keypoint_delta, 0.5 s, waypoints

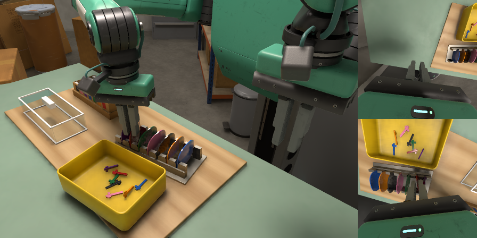R -101 335 462, 5 100 -1, -97 5 23, 8. L 154 231 296, 1 100 0, -73 1 68, 12. Camera 1267, 0 56 83, 100 0 0

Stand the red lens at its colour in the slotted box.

R501505501492501501508501497 L500500500
